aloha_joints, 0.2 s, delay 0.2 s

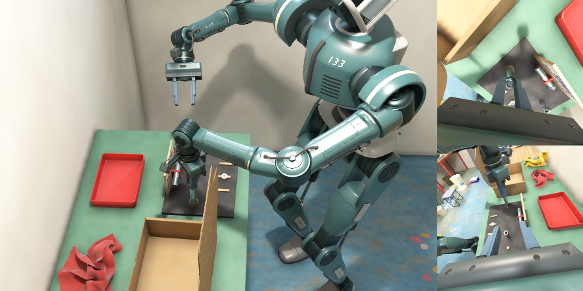R joints 10 64 -10 113 -74 59 -46, 443 -242 209, 35 75 -56, 90 -44 -2, 40. L joints 74 4 -79 61 -107 90 59, 534 -7 117, -1 -1 -100, 6 -100 1, 18. Torso joints 432. Base. Camera 919 1006 1413, -29 -62 -73, -89 45 -2
[1.299, 0.071, -1.384, 1.065, -1.875, 1.577, 1.023, 0.17, 0.177, 1.123, -0.166, 1.967, -1.297, 1.022, -0.810, 0.37, 0.432, 0.000, 0.000, 0.000]

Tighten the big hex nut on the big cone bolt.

[1.328, 0.078, -1.451, 1.068, -1.820, 1.532, 0.156, 0.00, 0.235, 0.885, -0.387, 1.984, -1.610, 0.788, -0.671, 0.37, 0.432, 0.000, 0.000, 0.000]
